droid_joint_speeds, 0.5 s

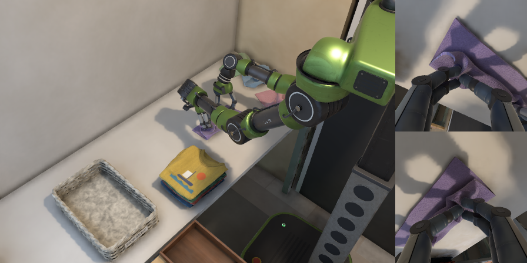R joints -3 24 69 30 -82 145, 572 -132 855, -39 8 -92, -69 -69 23, 0, tips 0 -6 141, 12 8 144, -12 7 144. L joints -15 33 53 36 -79 136, 577 6 855, -41 -3 -91, 45 -88 -17, 0, tips 0 6 142, 12 -8 145, -12 -7 145. Torso joints 687. Base. Camera -140 978 2050, 44 -54 -72, -77 -64 1

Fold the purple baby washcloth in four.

[0.00, -0.05, 0.07, 0.00, -0.03, 0.02, 1.00, 0.000, 0.000, 0.000, 0.000, 0.000, 0.000, 0.000, 0.000, 0.000, -0.01, -0.06, 0.10, 0.00, -0.03, 0.03, 1.00, 0.000, 0.000, 0.000, 0.000, 0.000, 0.000, 0.000, 0.000, 0.000, 0.000, 0.000, 0.000, 0.000]
